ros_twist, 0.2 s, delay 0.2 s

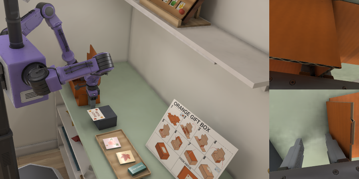R 426 -71 823, -1 -2 -100, 25 97 -2, 48. L 531 254 820, 44 -12 -89, 26 97 0, 7. Base. Camera -310 -1351 1874, 54 65 -53, 80 -59 9

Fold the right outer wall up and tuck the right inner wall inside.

right_twist: {linear: {x: 0.003, y: 0.020, z: -0.010}, angular: {x: 0.00, y: 0.00, z: 0.00}}
right_gripper: {position: 0.049}
left_twist: {linear: {x: 0.000, y: 0.000, z: 0.000}, angular: {x: 0.00, y: 0.00, z: 0.00}}
left_gripper: {position: 0.000}
cmd_vel: {linear: {x: 0.000, y: 0.000}, angular: {z: 0.00}}
